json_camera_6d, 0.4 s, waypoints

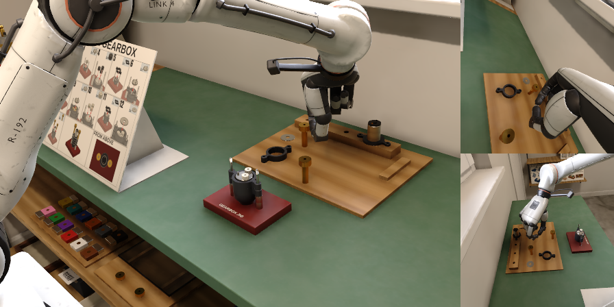R 181 -37 1058, 8 86 50, 1 -50 86, 0, tips 25 53 155, 26 79 157, 9 63 94, -14 59 84, -30 58 76. Base. Camera 566, -8 -87 -49
{"arm": {"position": [0.181, -0.037, 1.058], "rotation": [-0.996, 0.068, 0.050, 0.009, -0.502, 0.865], "gripper": 0.000, "thumb": [0.025, 0.053, 0.155], "index": [0.026, 0.079, 0.157], "middle": [0.009, 0.063, 0.094], "ring": [-0.014, 0.059, 0.084], "little": [-0.030, 0.058, 0.076]}, "base": [0.000, 0.000, 0.000]}

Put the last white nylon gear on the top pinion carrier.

{"arm": {"position": [0.104, -0.023, 0.991], "rotation": [-0.986, -0.003, 0.165, 0.144, -0.504, 0.852], "gripper": 0.000, "thumb": [0.025, 0.060, 0.151], "index": [0.027, 0.072, 0.154], "middle": [0.009, 0.064, 0.090], "ring": [-0.014, 0.060, 0.080], "little": [-0.030, 0.059, 0.073]}, "base": [0.000, 0.000, 0.000]}
